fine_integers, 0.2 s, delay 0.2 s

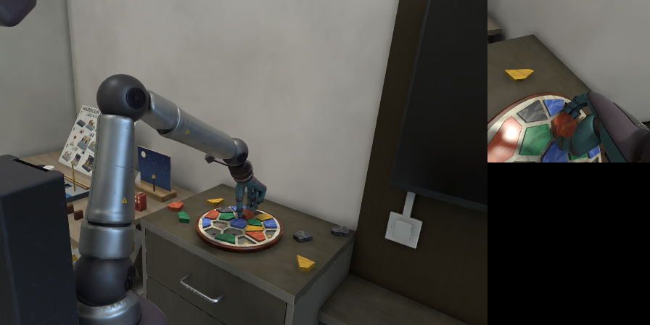R 564 -48 38, -9 -4 -100, 99 -6 -9, 43, tips 15 17 124, 23 76 125, 6 74 125, -10 43 55, -22 42 51. Base. Camera -351 -512 548, 84 44 -32, 48 -87 6
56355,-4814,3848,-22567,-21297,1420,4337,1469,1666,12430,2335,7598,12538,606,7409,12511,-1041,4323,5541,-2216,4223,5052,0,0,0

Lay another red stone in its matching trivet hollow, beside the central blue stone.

56534,-4736,4073,-22608,-21348,1358,4857,1438,1270,12431,2335,7892,12531,603,7705,12512,-1017,4266,5557,-2174,4221,5042,2,4,1
